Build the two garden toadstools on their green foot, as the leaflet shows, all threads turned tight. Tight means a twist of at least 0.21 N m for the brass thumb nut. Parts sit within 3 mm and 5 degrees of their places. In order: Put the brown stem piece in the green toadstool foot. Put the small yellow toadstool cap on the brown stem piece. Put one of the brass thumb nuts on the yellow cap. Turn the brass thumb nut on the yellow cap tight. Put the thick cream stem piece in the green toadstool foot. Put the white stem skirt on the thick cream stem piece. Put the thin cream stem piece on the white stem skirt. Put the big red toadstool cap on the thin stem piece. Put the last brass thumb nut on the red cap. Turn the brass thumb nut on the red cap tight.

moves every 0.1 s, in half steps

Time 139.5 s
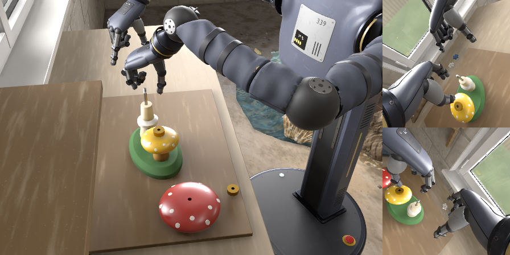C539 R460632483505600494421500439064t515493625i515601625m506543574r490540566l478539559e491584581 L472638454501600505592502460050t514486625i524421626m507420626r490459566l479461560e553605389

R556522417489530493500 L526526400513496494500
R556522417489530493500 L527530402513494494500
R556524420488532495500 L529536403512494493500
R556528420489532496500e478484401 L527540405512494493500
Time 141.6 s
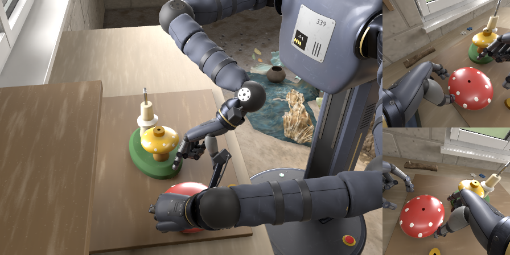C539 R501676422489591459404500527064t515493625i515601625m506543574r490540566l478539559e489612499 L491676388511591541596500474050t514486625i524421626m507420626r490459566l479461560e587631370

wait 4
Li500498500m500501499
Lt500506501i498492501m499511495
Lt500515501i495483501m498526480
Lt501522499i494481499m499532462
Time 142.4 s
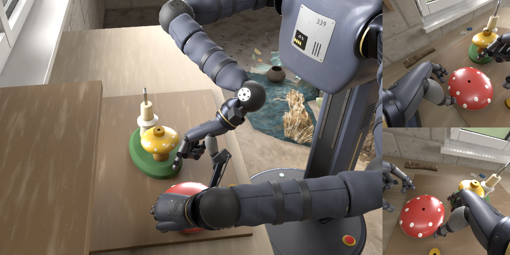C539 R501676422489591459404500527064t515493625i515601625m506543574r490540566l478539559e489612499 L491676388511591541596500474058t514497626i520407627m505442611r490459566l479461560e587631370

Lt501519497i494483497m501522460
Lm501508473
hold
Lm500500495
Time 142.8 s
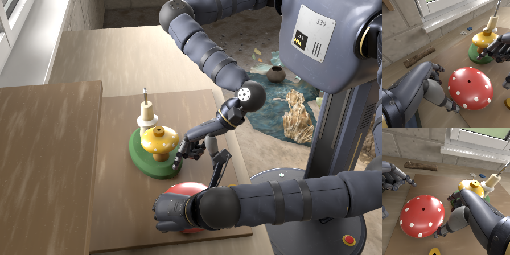C539 R501676422489591459404500527064t515493625i515601625m506543574r490540566l478539559e489612499 L491676388511591541596500474072t515512623i516394624m506456575r490459566l479461560e587631370

Li499500500
hold
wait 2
R500518500t500495498i500505498 L500518500
R500540500e504536499 L500540503
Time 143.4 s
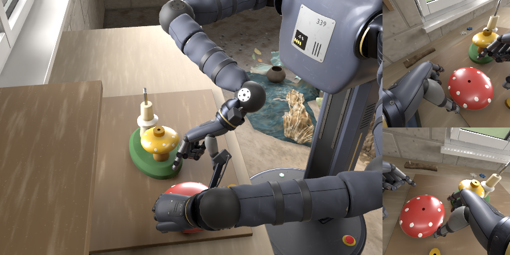C539 R501677422489591459404500527066t515492624i515602625m506543574r490540566l478539559e489613499 L491677388511591541596500474072t515512623i515394624m506456574r490459566l479461560e587632370

R500552500t500496499e505560506 L500552503
R499552498e506562508 L500552503
R498542494e509554505 L502542509
R497528487 L504528515
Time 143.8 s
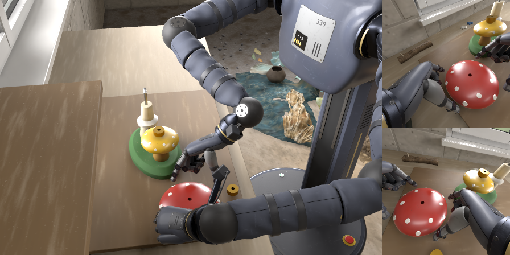C539 R500688421489591460404500527072t515488623i515606623m506543574r490540566l478539559e491626500 L492688389511590541596500474072t515512623i515394624m506456574r490459566l479461560e586636372

R496518485 L504516515
R497512487 L506512513
R498504491 L505506509
hold
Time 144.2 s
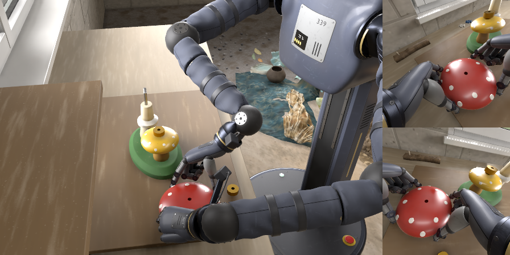C539 R500691418489591459404500527072t514487623i515606623m506543574r490540566l478539559e493628499 L493691391511590541596500474072t515513623i515394624m506456574r490459566l479461560e588638372

hold
Ri500490502 Lt500495501i500504501
Ri500488502 Lt500495502
Rt501502501i500494502 Lt501492502i501502501
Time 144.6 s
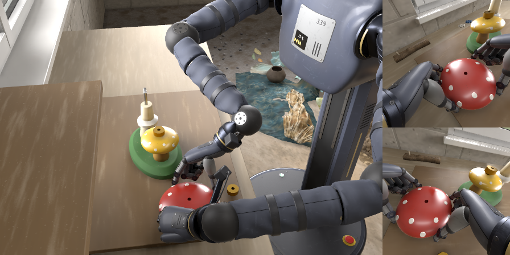C539 R500691418489591459404500527070t514487623i514600624m506543574r490540566l478539559e493628499 L493691391511591541596500474069t514511623i515396624m506456574r490459566l479461560e588638372

Rt501508503i501494502m500500499r500500499 Lt502488503i501506502m500500498r500500498l500499498
Rt501515504i501489503m500500497r500500497l501501498 Lt502483503i500512503m500500497r500500497l501500497
Rt501517504i502485502 Li500514503m500500497r500500497l501499497
Rm500500497r500500497l501501497 Lt504484502i501516504m500500497r500500497l501499497
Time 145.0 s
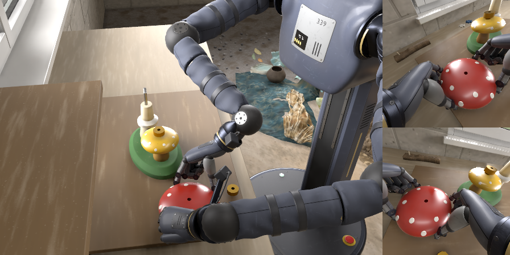C539 R500691419489591459404500527063t513492624i514596626m506543571r490540563l479540557e493628499 L493691391511591541597500474062t513505625i513399625m506456571r490459563l479460557e588638372

Rt502514503i502485501m500500497r500500497 Lt504484501m500500497r500500497
Rm500500497l500500498 Lm501500497r500500497l500500498
Rm500500497r500500497l500500498 Li502513503m501500497r500500497l500500498
hold
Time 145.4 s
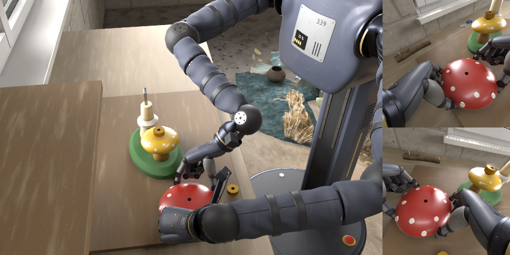C539 R500691419489591459404501527061t513493624i513594625m506543568r490540560l479540555e492628499 L492691391510591541597501474059t512503624i513401626m507456567r490459560l479460554e588638372

R497496497t503513503i502489502m500500497r500501497l500501498 L501500507t505486502m500500497r500499497l500499498
R497482497 L501486507
R499464498m500500497r500501498l500501498 L501466507m500500497l500499498
R497442500 L501442510t507487501i501511502m500499498r499499498
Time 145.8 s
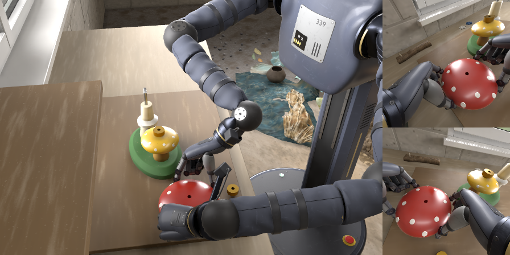C539 R500686419490591460404501527061t511493624i513595626m506544564r490541557l478541552e492626499 L492687390511591541597500474058t511502624i513402626m507456564r490458557l478459552e588636371

R497426503e490460501 L500428513
R495420504t506512503m500501499r500501499l500501499e487454506 L497420515
R494418508e486454509 L497420518
R492418512e484456516 L494420524t508485502i502508502r500499500
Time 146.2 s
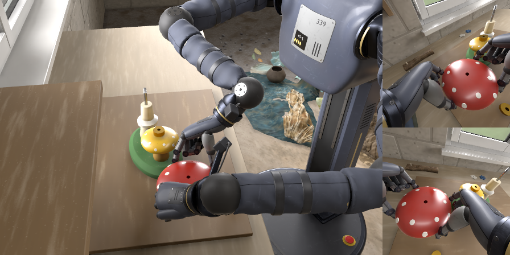C539 R499670421490591460404501526061t511493624i513594626m506544563r490542556l478542551e489618501 L491671392510591541597501474058t511503624i513404626m507455563r490458556l478459551e588630369

R488420517e486456517 L492420528
R485422523t507513503m500501500r499501499 L490422535
R485424528498498501500 L488424539502498499500
R480428535498494501500 L487428544502494499500
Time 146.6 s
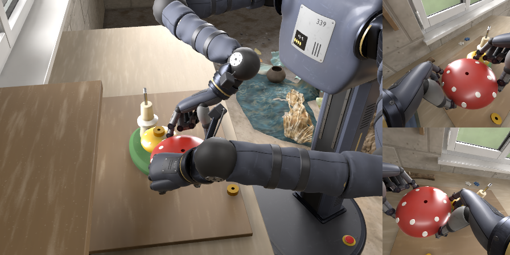C539 R496655427490591459403501525061t511494624i513595626m506545563r490543556l478542551e485610507 L489655398510591541597500475057t512501624i513403626m507455563r490457556l478459551e586624368

R474432540498490501500 L487432550500492500500e486464499
R469438547500486500500 L486436556500488500500
R467444551500484500500e479466578 L485442560500484500500
R465450555498484501500e482470585 L484450565502482499500
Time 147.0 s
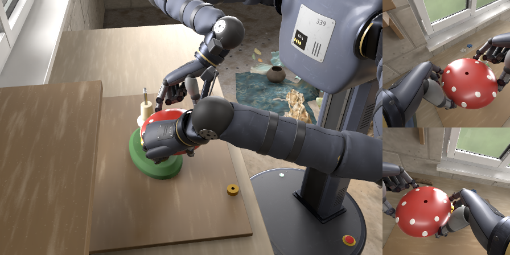C539 R489643437495591459401501515061t511494625i513595626m506545563r490543556l478542551e480603522 L485644408506591541599500485057t512501624i513403626m507455563r490457556l478459551e583617368

R463454559498482501500e487478591 L484454568503482500500
R463462562498482501500t508511503i502488501e491486601 L482460572501484502500
R462466563498482501500e498492601 L479466575500484500500
R460472565498482501500e505496603 L479472578500482500500
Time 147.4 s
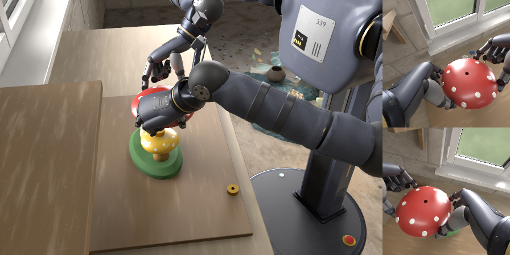C539 R481636451500591458400501502062t512493624i513594626m506545563r490543556l478542551e478600544 L480637422501591542600500498057t511501624i513403626m507455563r490457556l478459551e578613370

R458480566498482501500e512500605 L479478578501482502500t509487502i501510502
R461486566498482501500 L480486579503482500500
R461490566500484500500 L478490580502482499500
R461496566500482500500 L478494580500482500500
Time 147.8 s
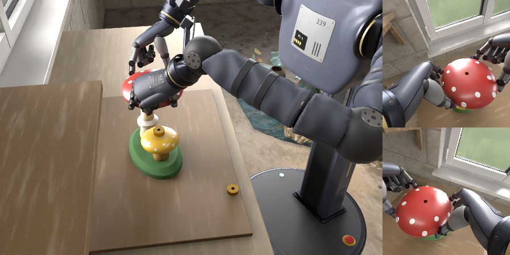C539 R472635466506591459401501489061t512494624i513594626m506545563r490543556l478542551e481601566 L475635437496591542599499511057t511501625i512403626m507455563r490457556l478459551e569609375

R462502563498482501500 L477500579501482502500
R465508558498484501500 L480506573501484502500
R472512547498486501500 L484512562501486502500e463490531
R480514532498488501500 L490514547501488502500
